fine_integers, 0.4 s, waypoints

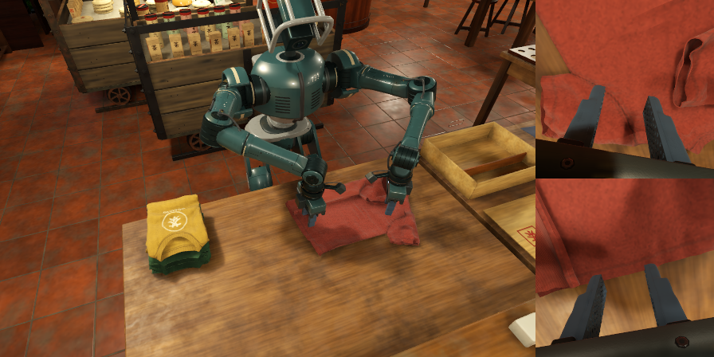R 506 -113 867, -6 0 -100, 100 -1 -6, 38. L 549 153 867, -1 0 -100, -85 53 1, 38. Base. Camera 1132 -439 1691, -70 22 -68, 31 95 -2
50579,-11338,86738,-21996,-21785,699,3839,54860,15298,86736,15247,-27346,-156,3846,0,0,0

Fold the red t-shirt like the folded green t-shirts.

51369,-11298,87496,-22142,-21932,394,3839,55369,15354,87561,15374,-27492,7,3846,-4,-7,-1
